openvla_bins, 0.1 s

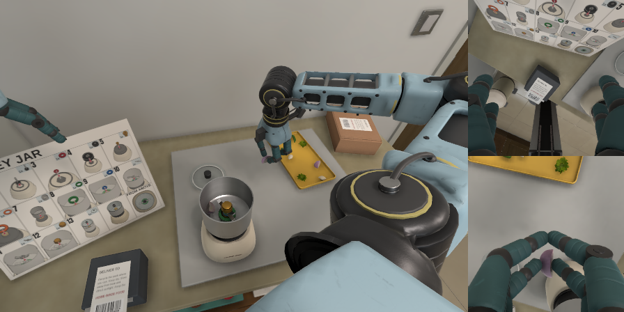R 108 -8 642, 8 59 80, 53 66 -54, 0, tips 18 -4 131, 19 9 131, -19 14 131, -19 -12 131. L -382 -10 393, 0 69 72, 69 -52 50, 112, tips 19 66 131, 19 -66 131, -19 -66 131, -19 66 131. Base. Head -46 46. Camera 658, 0 -69 -72

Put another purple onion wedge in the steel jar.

118 131 114 125 142 142 0 128 128 128 128 128 128 128 128 128 128 128 128 128 128 128 128 128 128 255 128 128 128 128 128 128 128 128 128 128 128 128 128 128 128 128 128
